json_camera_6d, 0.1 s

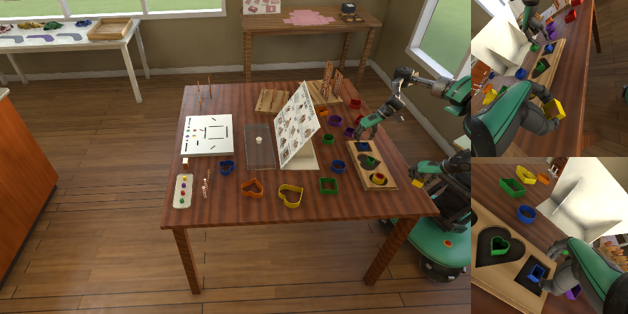R 664 -97 1488, 3 75 66, -100 6 -3, 49, tips 15 15 124, 24 79 125, 6 79 125, -10 40 65, -22 39 57. L 821 101 1283, 3 73 68, 67 50 -56, 34, tips 15 -23 124, 24 -71 125, 7 -72 125, -10 -41 57, -22 -41 52. Base. Camera 1033, -3 -73 -68
{"right": {"position": [0.664, -0.097, 1.488], "rotation": [0.065, 0.662, -0.747, -0.998, 0.064, -0.031], "gripper": 0.049, "thumb": [0.015, 0.015, 0.124], "index": [0.024, 0.079, 0.125], "middle": [0.006, 0.079, 0.125], "ring": [-0.010, 0.040, 0.065], "little": [-0.022, 0.039, 0.057]}, "left": {"position": [0.821, 0.101, 1.283], "rotation": [0.745, -0.469, 0.475, 0.667, 0.495, -0.557], "gripper": 0.034, "thumb": [0.015, -0.023, 0.124], "index": [0.024, -0.071, 0.125], "middle": [0.007, -0.072, 0.125], "ring": [-0.010, -0.041, 0.057], "little": [-0.022, -0.041, 0.052]}, "base": [0.000, 0.000, 0.000]}

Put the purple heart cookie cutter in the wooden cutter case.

{"right": {"position": [0.648, -0.110, 1.480], "rotation": [0.212, 0.645, -0.735, -0.977, 0.163, -0.139], "gripper": 0.063, "thumb": [0.015, 0.007, 0.124], "index": [0.024, 0.086, 0.125], "middle": [0.006, 0.086, 0.125], "ring": [-0.010, 0.040, 0.065], "little": [-0.021, 0.039, 0.059]}, "left": {"position": [0.826, 0.073, 1.289], "rotation": [0.825, -0.401, 0.398, 0.564, 0.552, -0.614], "gripper": 0.019, "thumb": [0.016, -0.033, 0.122], "index": [0.023, -0.065, 0.124], "middle": [0.006, -0.066, 0.123], "ring": [-0.010, -0.041, 0.057], "little": [-0.022, -0.041, 0.051]}, "base": [0.000, 0.000, 0.000]}
